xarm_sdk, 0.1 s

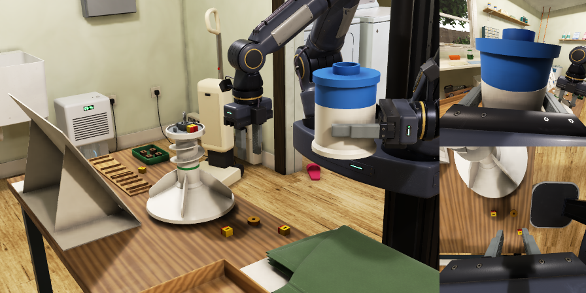R 416 -52 934, 0 -1 -100, -99 -10 0, 36. L 461 270 1090, 73 -68 0, -68 -73 0, 98. Base. Camera 1086 877 1356, -50 -80 -34, -83 55 -5
right.set_servo_cartesian([416.0, -51.9, 933.5, 179.7, -0.3, -84.2])
right.set_gripper_position(279)
left.set_servo_cartesian([460.9, 269.7, 1090.3, 165.5, -89.8, -28.5])
left.set_gripper_position(756)
base.move(0.0, 0.0, 0.0)

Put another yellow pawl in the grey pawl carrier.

right.set_servo_cartesian([403.2, -19.7, 885.9, 180.0, -0.1, -83.9])
left.set_servo_cartesian([460.6, 269.5, 1091.1, 165.4, -89.9, -28.3])
left.set_gripper_position(680)
base.move(0.0, 0.1, 0.0)
